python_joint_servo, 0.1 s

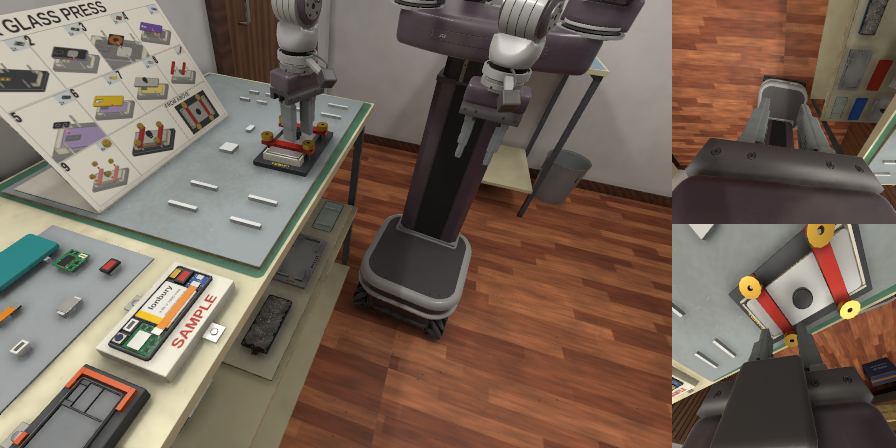R joints 13 36 32 81 0 29 92, 474 -285 924, 2 0 -100, -97 26 -2, 36. L joints -21 30 27 98 1 24 -160, 411 53 947, -1 -1 -100, 0 -100 1, 40. Torso joints 789. Base. Camera 1017 42 1253, -68 -28 -68, -43 90 6
right.servo_j([0.228, 0.632, 0.566, 1.420, 0.001, 0.506, 1.606])
right.gripper.move(0.036)
left.servo_j([-0.363, 0.532, 0.478, 1.710, 0.022, 0.426, -2.800])
left.gripper.move(0.040)
torso.move(0.789)
base.move(0.000, 0.000, 0.000)

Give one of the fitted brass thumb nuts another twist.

right.servo_j([0.276, 0.659, 0.546, 1.386, -0.001, 0.539, 1.110])
